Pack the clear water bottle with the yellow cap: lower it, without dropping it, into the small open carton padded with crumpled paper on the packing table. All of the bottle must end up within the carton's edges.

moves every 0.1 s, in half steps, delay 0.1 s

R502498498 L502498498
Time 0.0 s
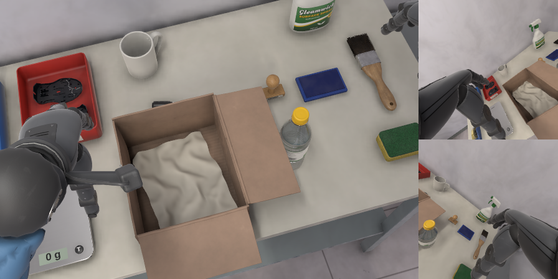C564 R574662363500600500474500597096t517487622i529606624m506607625r482607621e650646322 L454638307500600500526500403096t517513622i529394623m506393625r482393621e430636227

L510502503502504504500
L521510512505508508500
L534518519507514513500
L544526526510520519500
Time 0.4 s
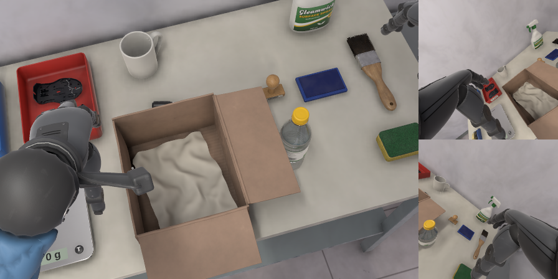C564 R574662363500600500474500597096t517487622i529606624m506607625r482607621e650646322 L456640309496600502521503402096t517513622i529394623m506393625r482393621e430636228

L551530532512522521500
L555532533514524521500
L557536533514524523500
L557536531514524523500
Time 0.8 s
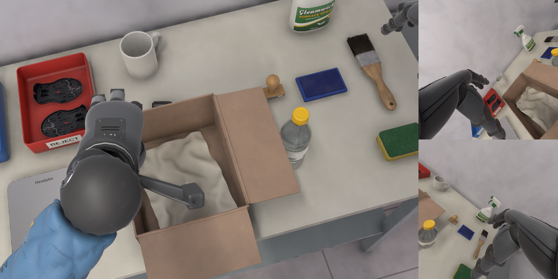C564 R574662363500600500474500597096t517487622i529606624m506607625r482607621e650646322 L467648317481597513503514401096t517513622i529394623m506393625r482393621e431637232

L557536531514524523500e506500524
L559538531514524523500
L561538533514524523500
L563540533514524521500
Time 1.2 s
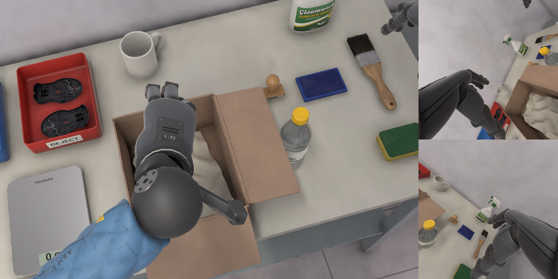C564 R574662363500600500474500597096t517487622i529606624m506607625r482607621e650646322 L480657326467589530479524405096t517513622i529394623m506393625r482393621e433638240

L565540531516524521500
L569540530516522523500
L573542530516522525500e527504560
L579544531516522525500e534504565
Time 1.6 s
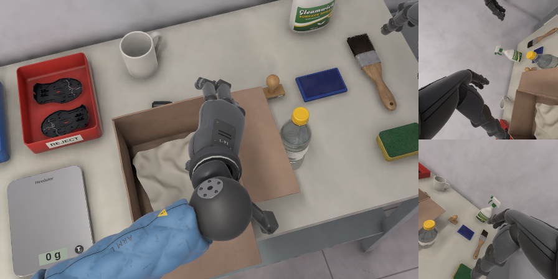C564 R574662363500600500474500597096t517487622i529606624m506607625r482607621e650646322 L493665333459580544461529412096t517513622i529394623m506393625r482393621e436639248

L583546529516520523500e542510573
L587548527514518523500e551512578
L588544522514516523500
L590544520514512523500
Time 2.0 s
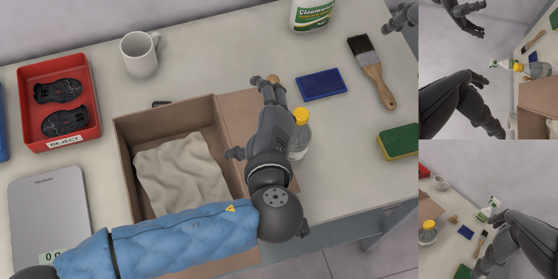C564 R574662363500600500474500597096t517487622i529606624m506607625r482607621e650646322 L514677341453564561442529424096t517513622i529394623m506393625r482393621e449641268

L590548516512508523500
L589550512512506523500e591518574
L587556509510504523500e598522568
L585560503506502522500e602530559
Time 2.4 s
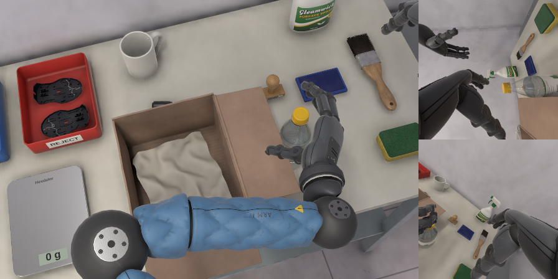C564 R574662363500600500474500597096t517487622i529606624m506607625r482607621e650646322 L531686344447551567434525429096t517513622i529394623m506393625r482393621e463644281

L576568499504498522500e605540551
L568576496502494524500e608546543
L558582493500492524500e599560532
L547584490498488524500e580588519
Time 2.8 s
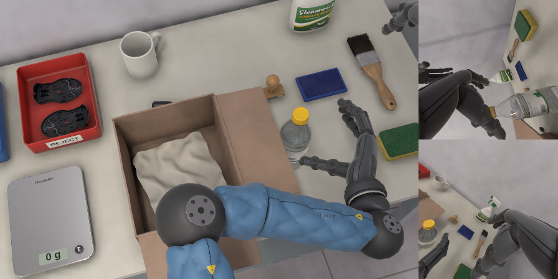C564 R574662363500600500474500597096t517487622i529606624m506607625r482607621e650646322 L547702345437539567433515428096t517513622i529394623m506393625r482393621e487652292

L533580487498486522500e565604508
L521572486498486518500e546602498
L509556491499488516500e531584491
L501542494499490512500e521564488
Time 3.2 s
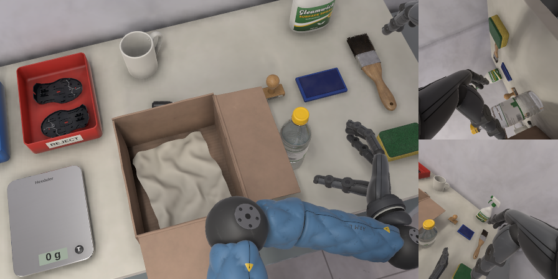C564 R574662363500600500474500597096t517487622i529606624m506607625r482607621e650646322 L554721342424528558440502420096t517513622i529394623m506393625r482393621e504677294

L497526494499494508500e509542491
hold
hold
hold
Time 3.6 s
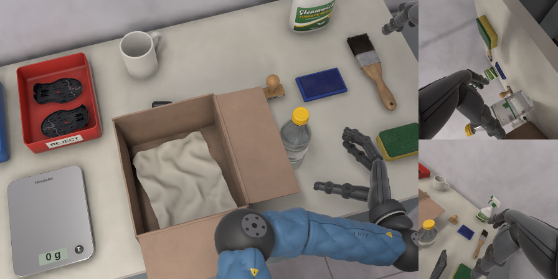C564 R574662363500600500474500597096t517487622i529606624m506607625r482607621e650646322 L553724342421525556442500418096t517513622i529394623m506393625r482393621e505682293

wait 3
L498496496
hold
L498496496
hold
hold
L479504510t500497501i500503501m500503500r500503500e480512496
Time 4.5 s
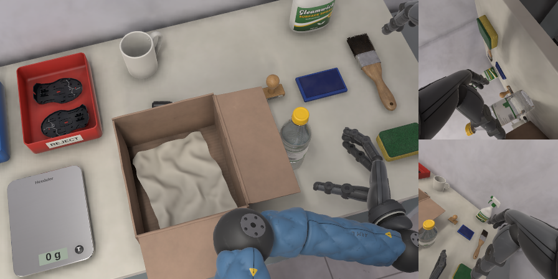C564 R574662363500600500474500597096t517487622i529606624m506607625r482607621e650646322 L553724342421526556442500418096t517513622i529394623m506393625r482393621e505682293

L460510524t500492502i499508501m500509500r501509500e459526492
L447512535502498498500t500489501i499511501m500512500r501512500e449534486
L443512537t500493501i499505500m500505500r500505500e449526486
L449512533t500496500i500503500m500504500r500504500
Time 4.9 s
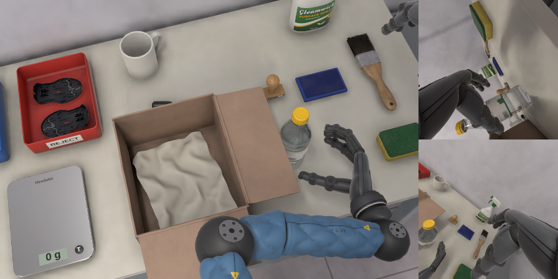C564 R574662363500600500474500597096t517487622i529606624m506607625r482607621e650646322 L544726348421526555443501418083t517503624i528404625m506403625r483403621e498687291

L456510526t500496500i500503500
L466506521t500486501i499508501m500505500
L475502514t500498500i500501500m500501500
L486500505t500504500
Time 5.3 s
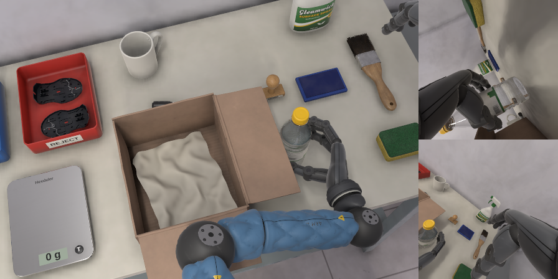C564 R574662363500600500474500597096t517487622i529606624m506607625r482607621e650646322 L535729354421526555443501418069t517494624i528410625m506407625r483406621e489688289

L494498501t500507499
hold
Li500499500
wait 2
L502496498
hold
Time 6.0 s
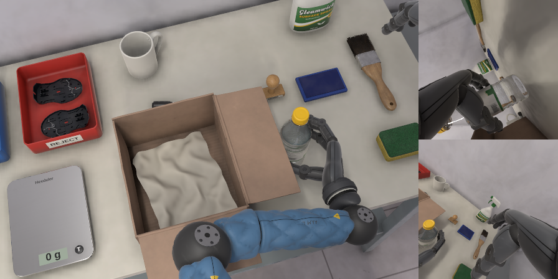C564 R574662363500600500474500597096t517487622i529606624m506607625r482607621e650646322 L535729354421526555443501418078t517501623i528406625m506406625r483406621e489688289

hold
hold
Lt500494500i500504500m500505500r500505500
hold
Lt500495500i500504500m500505500r500505500
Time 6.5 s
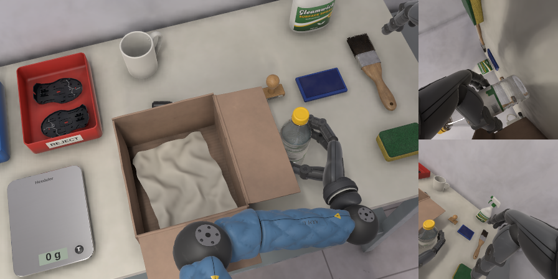C564 R574662363500600500474500597096t517487622i529606624m506607625r482607621e650646322 L535729354421526555443501418073t517498624i528408625m506409625r483408621e489688289

Lt500495500i500504500m500505500r500505500
Lt500495500i500504500m500505500r500505500
Lt500495500i500504500m500501500r500505500
Lt500495500i500499500m500499500r500505500
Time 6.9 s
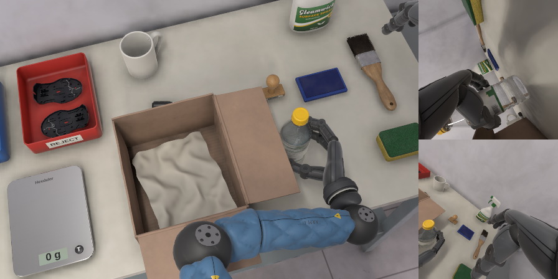C564 R574662363500600500474500597096t517487622i529606624m506607625r482607621e650646322 L535729354421526555443501418062t517492624i527413625m506414625r484414621e489688289

Lt500499500i500499500m500501500r500501500
Lt500490500i500505500m500504500r500501500
Lt501480498i499512499m500507499r500503500
Lt501473496i499515499m500508499r500504500
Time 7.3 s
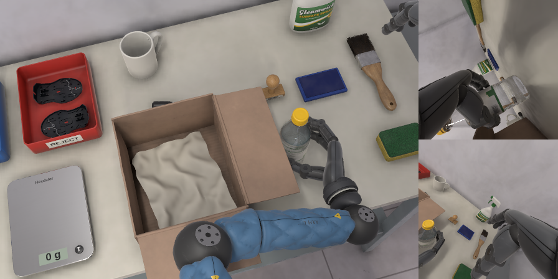C564 R574662363500600500474500597096t517487622i529606624m506607625r482607621e650646322 L535729354421526555443501418057t517489624i527414625m506415625r484415621e489688289

Lr500505500
L506490499t502474495i499516499m500510499
L516478503r500505500
L527454506498500498500
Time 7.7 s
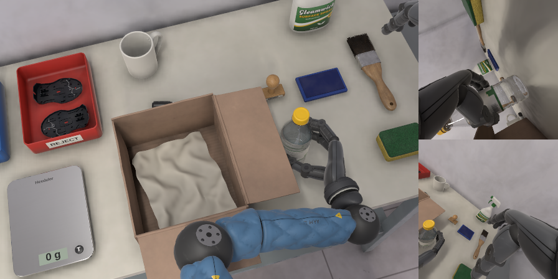C564 R574662363500600500474500597096t517487622i529606624m506607625r482607621e650646322 L536728355421526555443500418053t517486624i527416625m506417624r484417621e489688289

L531428507493500493500t501475495r500505499
L525416508487500485500e501456512
L510418505480500478500e487454509
L496424500478498474500e474462502
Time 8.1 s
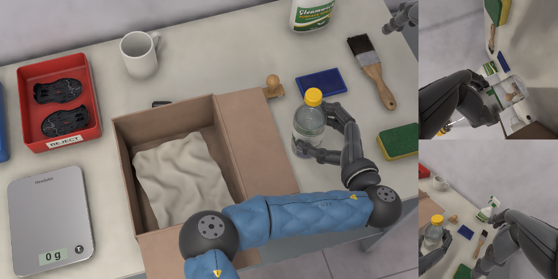C564 R574662363500600500474500597096t517487622i529606624m506607625r482607621e650646322 L542714357423537553443498418052t518486624i527417625m506418625r484418621e492681292

L488430499475498472500e470468499
L484434497475500472500e468472497
L480438496477500472500e467476495
L473442494478500474500
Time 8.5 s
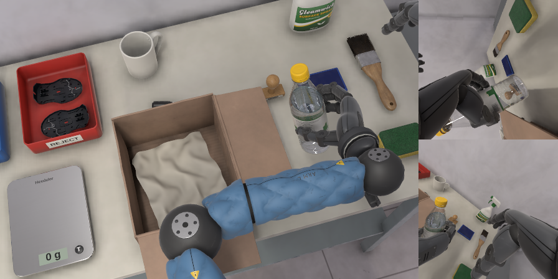C564 R574662363500600500474500597096t517487622i529606624m506607625r482607621e650646322 L540701356433561543443495418052t518486624i527417625m506418625r484418621e485674292

L467446493476500474500
L459454490476500474500
L449460488476500474500
L440468485476500474500
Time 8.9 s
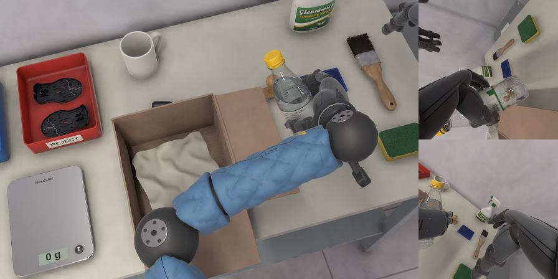C564 R574662363500600500474500597096t517487622i529606624m506607625r482607621e650646322 L532692355448580529441491420052t518486624i527417625m506418625r484418621e477670290

L432476482476500474500
L428482480476500474500
L424484478474502474500
L420488477474502474500
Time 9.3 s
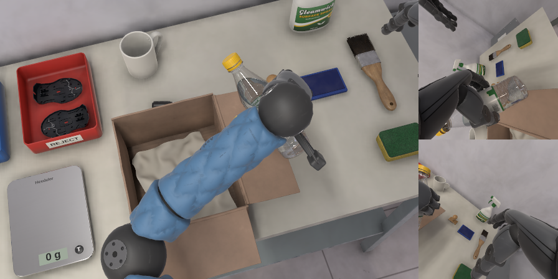C564 R574662363500600500474500597096t517487622i529606624m506607625r482607621e650646322 L518688351465593513438488422052t518486624i527417625m506418625r484418621e465671284

L418494477476502474500
L418498475476502474500t500475495r500504500e455508464
L417500473475500472500
L417506471476500474500
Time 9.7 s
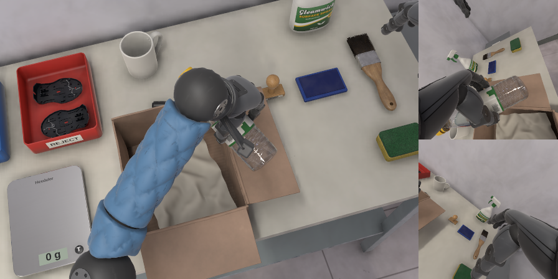C564 R574662363500600500474500597096t517487622i529606624m506607625r482607621e650646322 L500688345485599495434486426052t517486624i527417625m506418625r484418621e454673276

L419514471478502474500
L427524472480502476500
L440534477482502481500
L456538482487502487500
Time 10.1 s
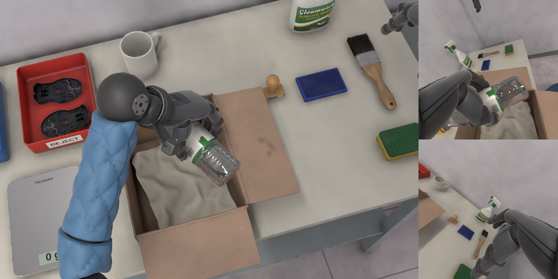C564 R574662363500600500474500597096t517487622i529606624m506607625r482607621e650646322 L484693339504598479431487429052t516486624i527417625m506417625r484418621e447677269

L473534488493500491500
L487524491496500496500
L495508494498500500500
hold
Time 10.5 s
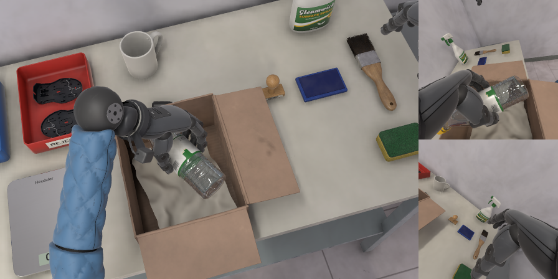C564 R574662363500600500474500597096t517487622i529606624m506607625r482607621e650646322 L478701337510596473429487430052t516486624i527417625m506417625r484417621e445681265

hold
hold
hold
L504494500
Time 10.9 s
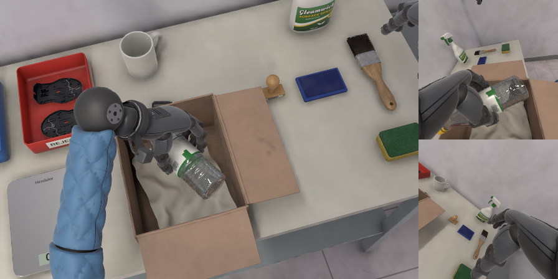C564 R574662363500600500474500597096t517487622i529606624m506607625r482607621e650646322 L478700337510596473430487430052t516486624i527417625m506417625r484417621e445681265

hold
L504494498
Lt503475495i500514499r500504500
hold
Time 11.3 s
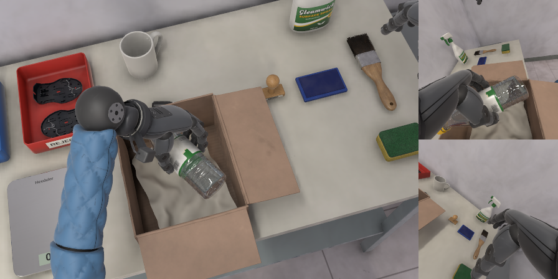C564 R574662363500600500474500597096t517487622i529606624m506607625r482607621e650646322 L479700337509596473430487430052t516486624i527417625m506417625r484417621e445681265

hold
L500516498
L498540498502498500500
L498558498
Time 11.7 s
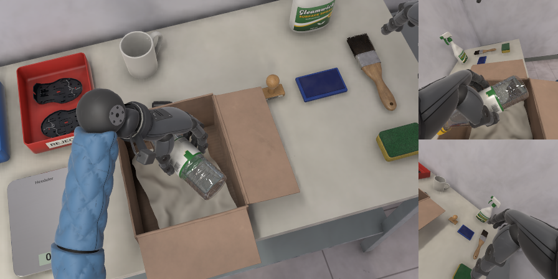C564 R574662363500600500474500597096t517487622i529606624m506607625r482607621e650646322 L479704337510596473430487430052t517486624i527417625m506417625r484417621e445682265

L500566498
L502572498500500500500
L502572498e505526492
L502566498
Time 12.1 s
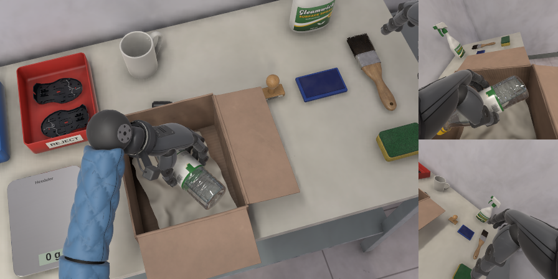C564 R574662363500600500474500597096t517487622i529606624m506607625r482607621e650646322 L478720337510596473430488429052t517486624i527417625m506417625r484417621e445689262

L500558498
L502548498
L502540498
L502534498
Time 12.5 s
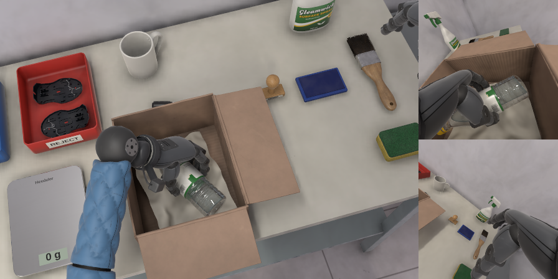C564 R574662363500600500474500597096t517487622i529606624m506607625r482607621e650646322 L478733337510596473430488429052t517486624i527417625m506417625r484417621e446694260

L502526498
L502516498
L502510500
hold
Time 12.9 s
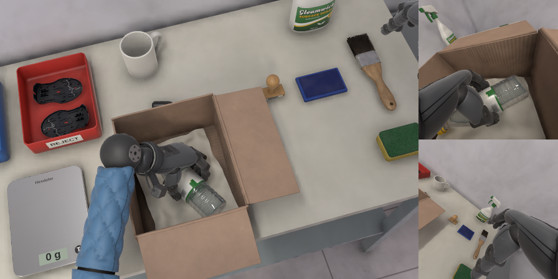C564 R574662363500600500474500597096t517487622i529606624m506607625r482607621e650646322 L478739337510596473430488429052t517486624i527417625m506417625r484417621e447697259

hold
hold
hold
hold
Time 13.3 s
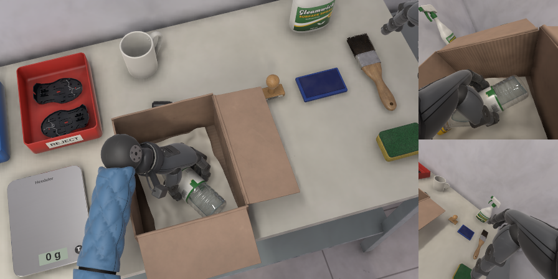C564 R574662363500600500474500597096t517487622i529606624m506607625r482607621e650646322 L478740337510596473430488429052t517486624i527417625m506417625r484417621e448697259

L500494496
hold
L500496498t504475495i500514499r499504499
Li500514499r499504499
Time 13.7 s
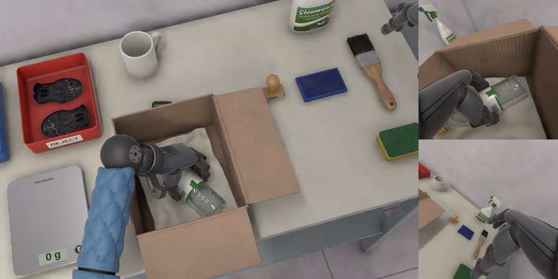C564 R574662363500600500474500597096t517487622i529606624m506607625r482607621e650646322 L478740337510596473430488429052t517486624i527417625m506417625r484417621e447697259

Li500514499r499504500
hold
L502496498500500500500t501483497i500509499m500505499r499503500
Lt500496500i500502500m500501500r500501500
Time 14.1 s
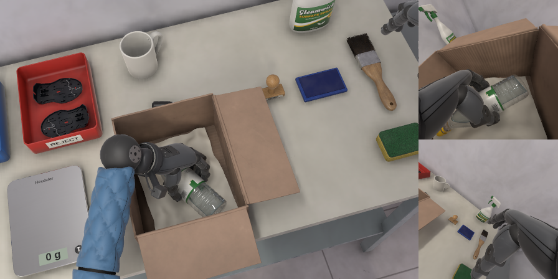C564 R574662363500600500474500597096t517487622i529606624m506607625r482607621e650646322 L478740337510596473430488429052t518486624i527417625m506417625r484418621e448697259

Lt500501500i500499500m500499500r500499500
Lt500501500i500499500m500499500r500498500
Lt500501500i500498500m500498500r500498500
Lt500501500i500498500m500498500r500497500
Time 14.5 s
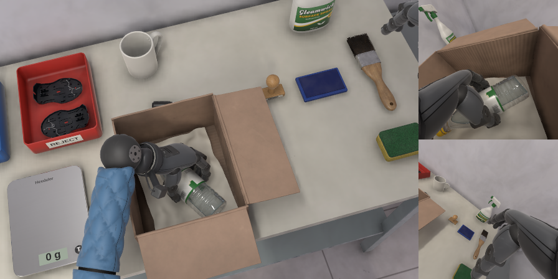C564 R574662363500600500474500597096t517487622i529606624m506607625r482607621e650646322 L478740337510596473430488429059t518490624i527414625m506415625r484416621e448697259

Lt500507500i501493500m500493500r499494500
Lt500512500i501490500m500490500r499491500
Lt500509500i501493500m500493500r499494500
Lt499504500i500498500m500498500
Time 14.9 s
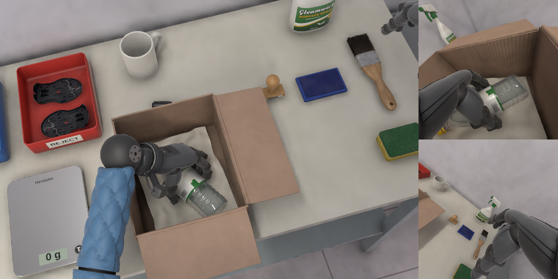C564 R574662363500600500474500597096t517487622i529606624m506607625r482607621e650646322 L478740337510596473430488429076t517499624i528406625m506407625r483408621e448697259

L500492498t499500500i500502500
L500474498
L500450498
L502424498
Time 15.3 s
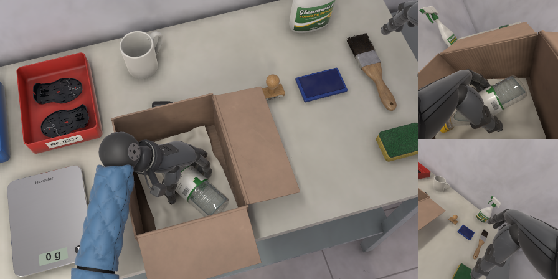C564 R574662363500600500474500597096t517487622i529606624m506607625r482607621e650646322 L478735337510596473430488429077t517500624i528407625m506406625r483407621e447695259

L502408496
L502398498
L502394498e496450520
L502392498
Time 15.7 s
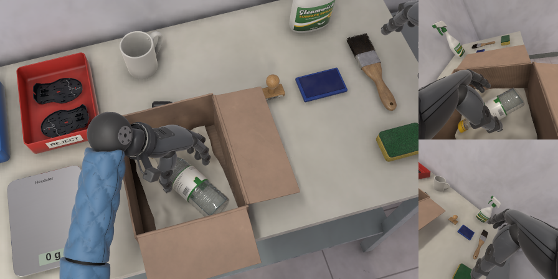C564 R574662363500600500474500597096t517487622i529606624m506607625r482607621e650646322 L478716337510596474430488429077t517500624i528407625m506407625r483407621e445690261

L500396498
L502408498
L502420498
L502436498
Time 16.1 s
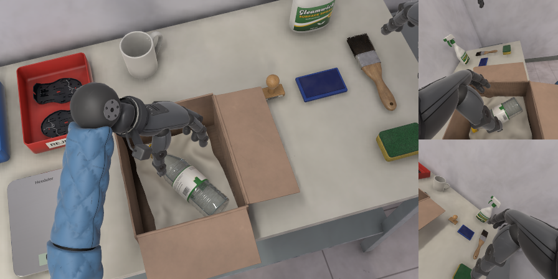C564 R574662363500600500474500597096t517487622i529606624m506607625r482607621e650646322 L478695337510596473430488429077t517500624i528407625m506407625r483407621e445679265

L502452498
L500476498
L502492498
hold
